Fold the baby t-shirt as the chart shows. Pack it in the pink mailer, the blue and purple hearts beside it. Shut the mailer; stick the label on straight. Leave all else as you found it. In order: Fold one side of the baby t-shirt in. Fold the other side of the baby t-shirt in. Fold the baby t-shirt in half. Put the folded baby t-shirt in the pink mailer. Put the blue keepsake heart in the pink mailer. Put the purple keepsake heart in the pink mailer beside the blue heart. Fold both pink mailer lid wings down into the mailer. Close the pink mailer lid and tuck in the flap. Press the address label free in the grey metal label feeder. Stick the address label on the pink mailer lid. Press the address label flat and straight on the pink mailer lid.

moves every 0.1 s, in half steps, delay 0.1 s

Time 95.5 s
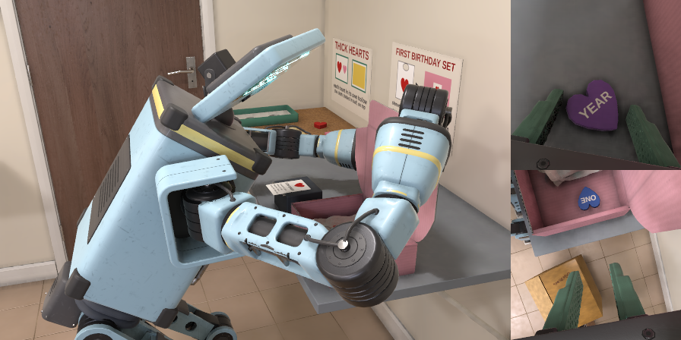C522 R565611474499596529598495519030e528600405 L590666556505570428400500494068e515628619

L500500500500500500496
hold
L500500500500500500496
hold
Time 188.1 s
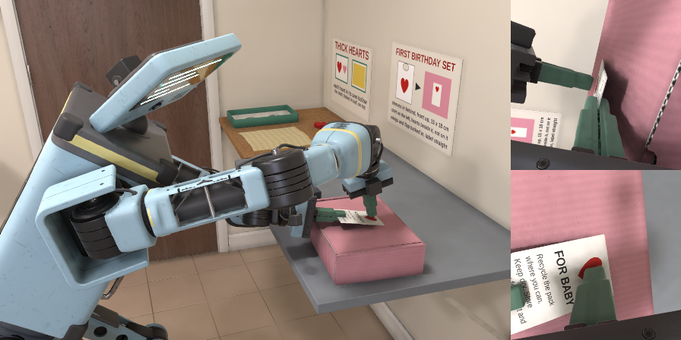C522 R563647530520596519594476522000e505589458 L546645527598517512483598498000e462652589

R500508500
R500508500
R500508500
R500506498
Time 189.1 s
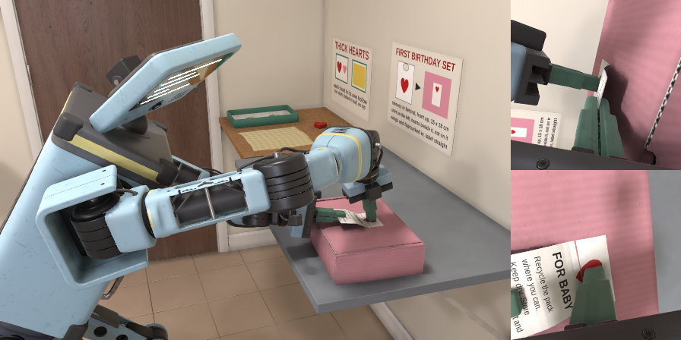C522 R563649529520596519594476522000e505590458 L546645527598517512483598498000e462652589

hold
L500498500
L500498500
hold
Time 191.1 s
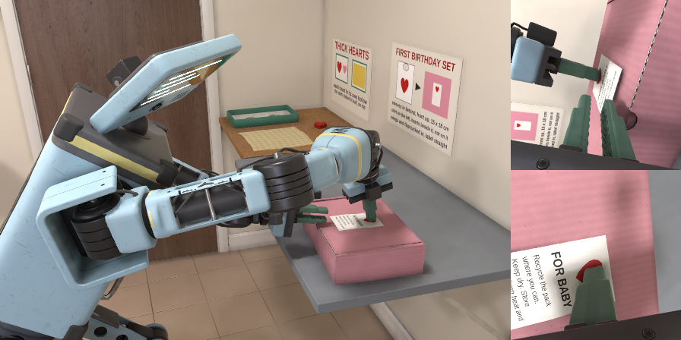C522 R563649529520596519594476523000e505590458 L534643526598517512483598498013e460654590

R496484499 L462482513
R494488499 L464482514500500500506
R487494498e496486489 L468484516
R481498497 L470484515500498500510
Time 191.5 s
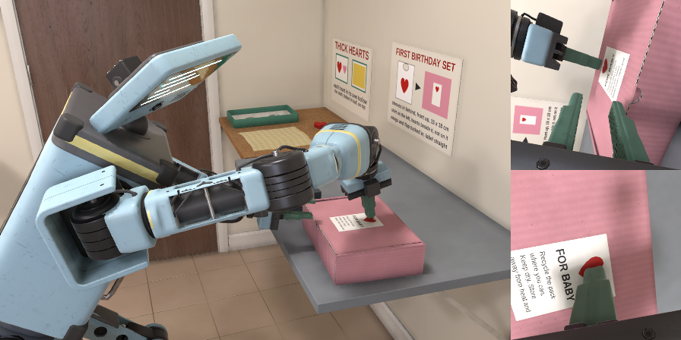C522 R562647529520596519594476522000e505589457 L525639529598517512483598498030e459655592

R475500494 L472482517
R471500495 L477482518500498502510
R475500496 L477484520
R481502497 L477484518498498502510e500492514
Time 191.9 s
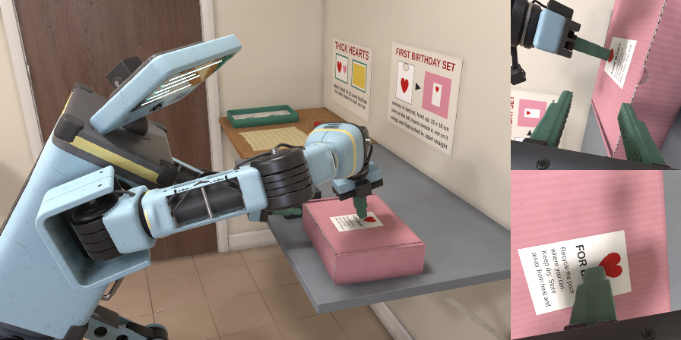C522 R556647528520596519594476523000e504586453 L520635533597518513482598498050e459655595

R489504498 L477486520
R496506499 L479486520500498502510
R496512501 L479486520501498504500
R498512500 L481484519500498502510
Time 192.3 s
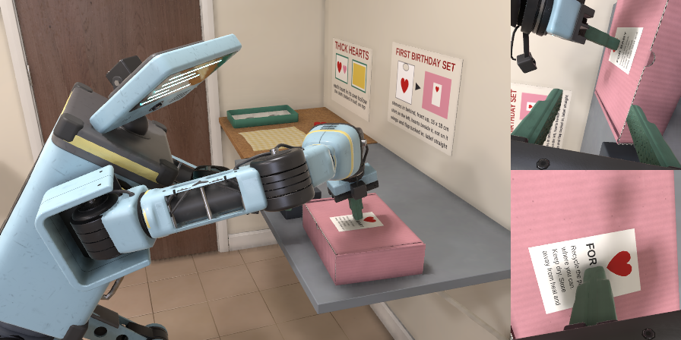C522 R554648528520596519594476522000e504586451 L514632537597520514480598497070e458654598

R500510498 L481486521500500502500
R500508498 L482486523498500502510
L484486523498498502500
L486486523500498502510
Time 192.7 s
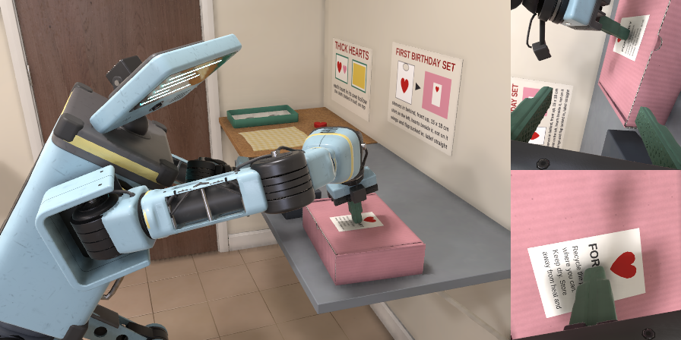C522 R554650528520596519594476522000e504587450 L510628542597522514479598497090e458654601

L486486525500498502500
L488486524498498502510
L490488524500498502500
L492488524500498502500
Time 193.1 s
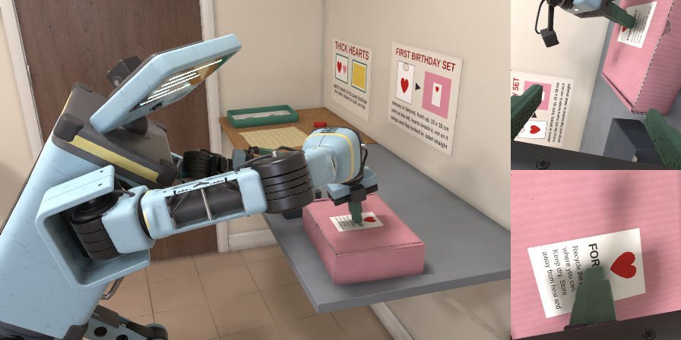C522 R554650528520596519594476523000e504587450 L507625547596523515477597496110e457653603

L496492515
L499498506
hold
hold
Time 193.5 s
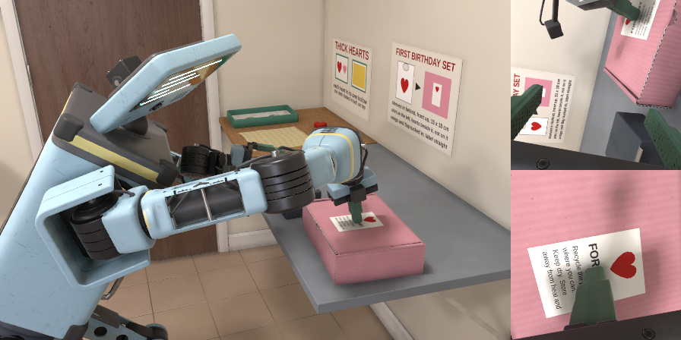C522 R554650528520596519594476523000e504587450 L506624550596524516476597496110e457652605

R498494500
R498486500
R496484499
R494490499
R487494498
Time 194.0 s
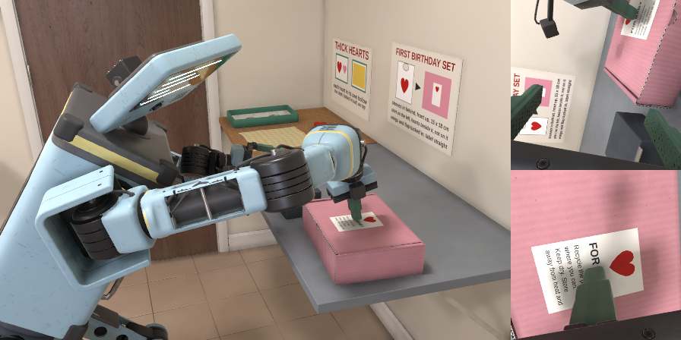C522 R553648528520596519594476523000e504586450 L506624550596524516476597496110e457652605

R481498497
R475500494e495486485
R471500495
R473500496
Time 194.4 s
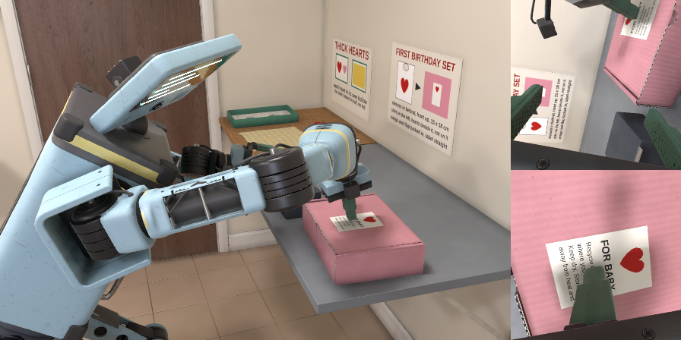C522 R549647527520596519594476522000e503584448 L506624550596524516476597496110e457652605

R479502497500500500500 L500500500
R489504498
R496508499
R498510500
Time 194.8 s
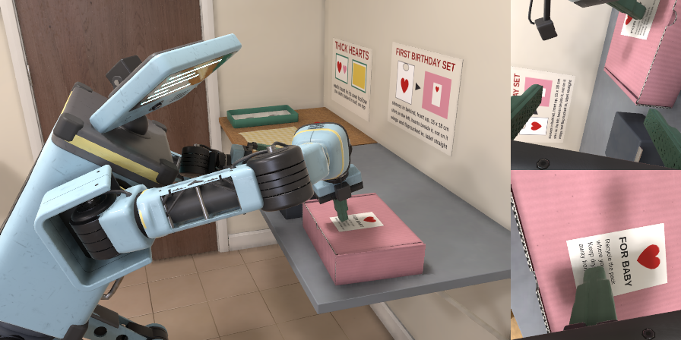C522 R544647526520596519594476522000e503583445 L506624550596524516476597496110e457652605

R498512500
R500510500
R500508500
hold
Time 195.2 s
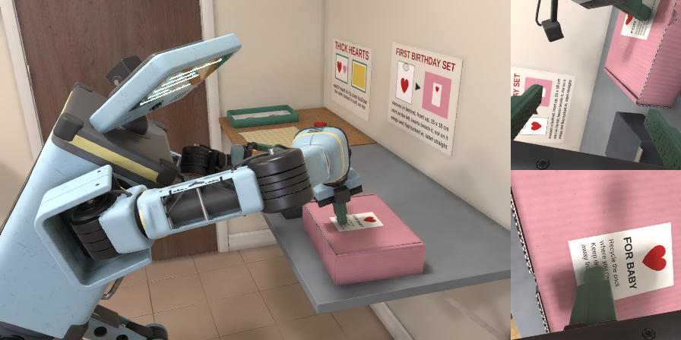C522 R544650526520596519594476523000e503584445 L506624550596524516476597496110e457652605

hold
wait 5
R498494498
R496484499
R496476499
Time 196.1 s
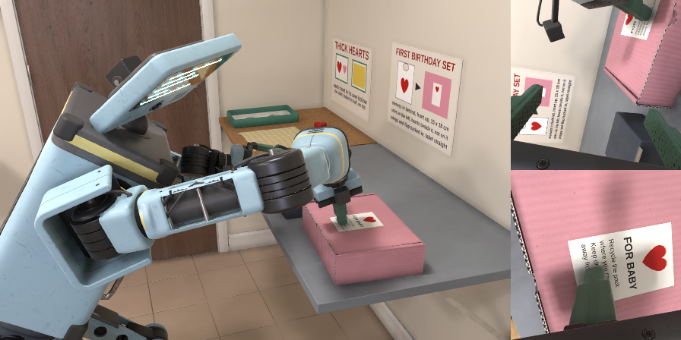C522 R544649526520596519594476523000e503584445 L506624550596524516476597496110e457652605

R496472499500500500513
R494468491e492480491
R491464483500500500525e489474484
R486458476
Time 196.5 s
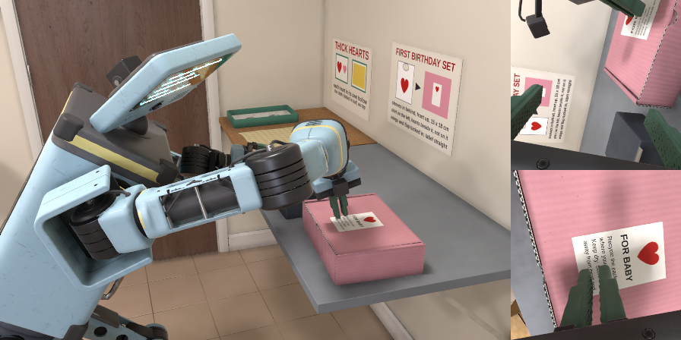C522 R543643525520596519594476523013e502581444 L506624550596524516476597496110e457652605

R480456469500500500513
R479458463
R477460463500500500518
R477462463501500496500
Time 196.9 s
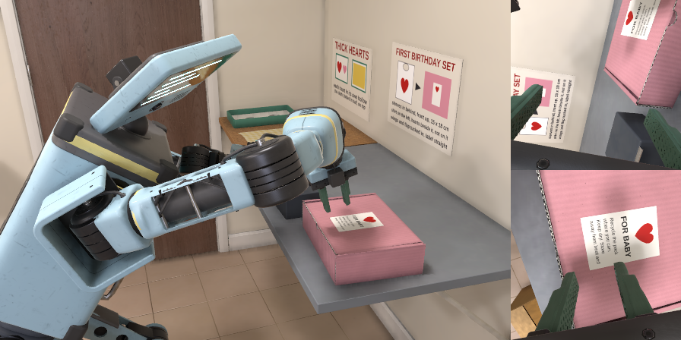C522 R539634519520596519594476522039e499576436 L506624550596524516476597496110e457652605

R480464465501500492521
R479468463501500492500e488508453
R477468461503500491521e489518449
R476470457503500491500e483510448
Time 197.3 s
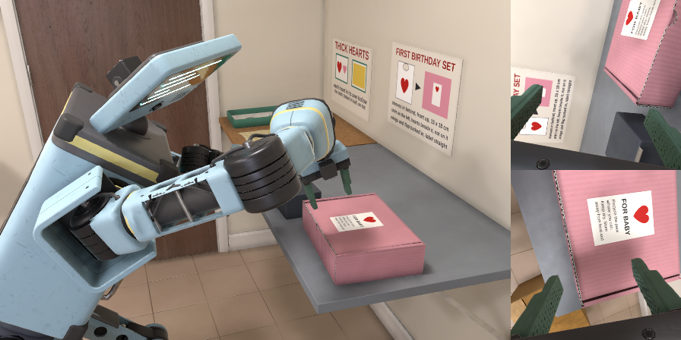C522 R534626511525595520593471522075e495574426 L506624550596524516476597496110e457652605

R475470458501500492521e484512454
R473474458501500492500e483520450
R473478458501500494500e484522454
R483486472501500496500e491518473
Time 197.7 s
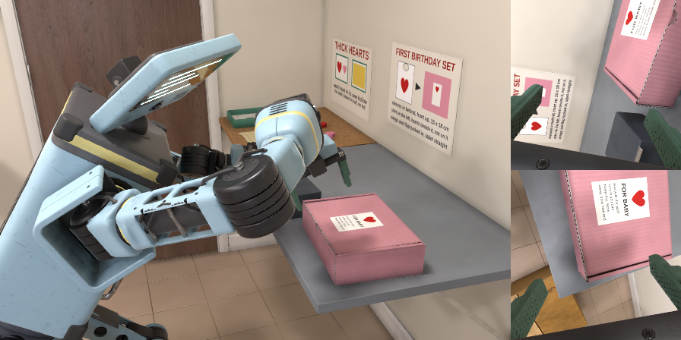C522 R528619501531592522591464522110e492578415 L506624550596524516476597496110e457652605

hold
hold
hold
hold
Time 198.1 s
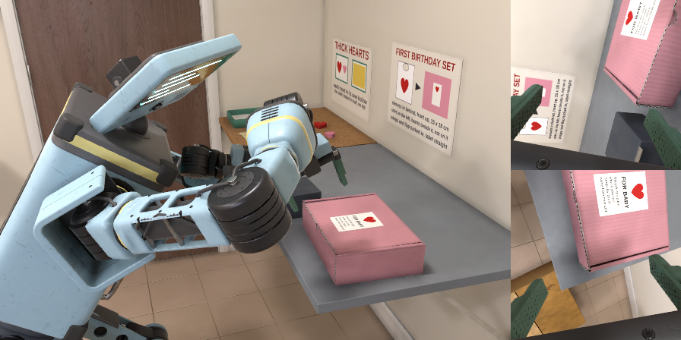C522 R526617498533592523590462522110e490580411 L506624550596524516476597496110e457652605

hold
hold
hold
hold
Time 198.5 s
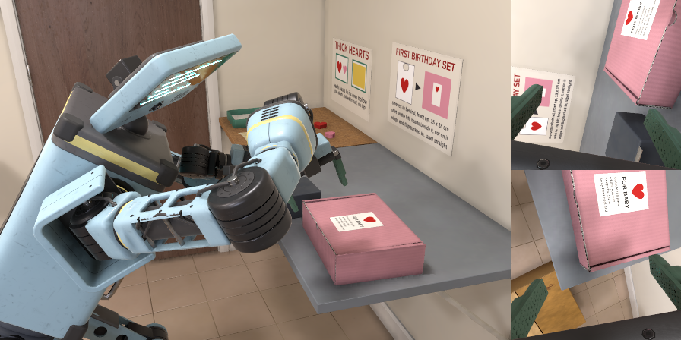C522 R526617498533592522590462522110e490580411 L506624550596524516476597496110e457652605

hold
hold
hold
hold
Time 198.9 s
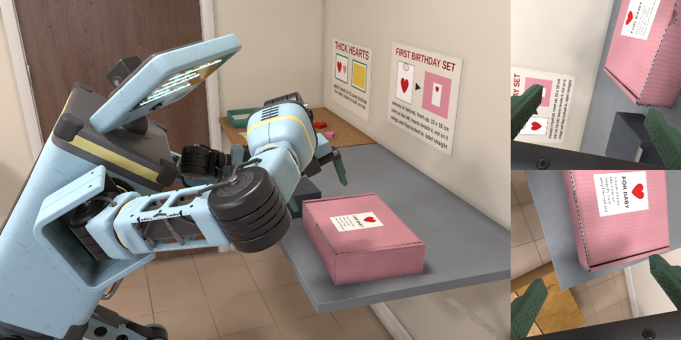C522 R526617498533592522590462522110e490580411 L506624550596524516476597496110e457652605

done
